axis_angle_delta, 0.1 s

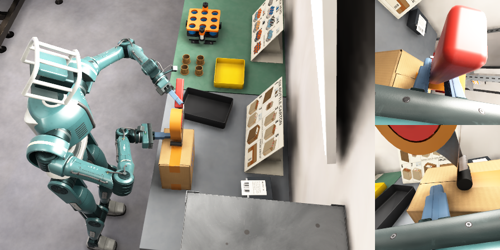R 477 47 1091, 95 23 -18, 24 -97 0, 0. L 526 141 1230, 72 -56 -42, 1 -59 81, 22. Base. Camera 727 -1040 2703, -8 58 -81, 99 12 -2

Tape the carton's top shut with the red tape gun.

right position: 0.1 -0.1 -1.0; rotation: -0.41 0.91 -0.04 1.8; gripper: 0.1
left position: 0.1 3.5 -0.5; rotation: 0.98 0.18 0.08 1.8; gripper: 0.0
base: 0.0 0.0 0.0
